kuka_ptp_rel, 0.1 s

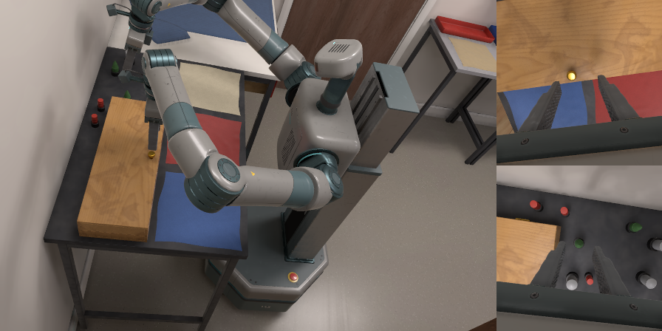R joints 114 30 -91 86 -80 95 -123, 681 -161 163, 21 0 -98, 0 -100 0, 48. L joints 121 29 -97 98 -62 95 -111, 560 116 160, 0 0 -100, 0 -100 0, 65. Torso joints 462. Base. Camera 510 915 1054, -19 -62 -76, -97 2 23

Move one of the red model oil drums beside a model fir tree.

R: PTP_REL {A1 -0.84, A2 -1.31, A3 -0.20, A4 -1.83, A5 -0.88, A6 -0.84, A7 -0.55}
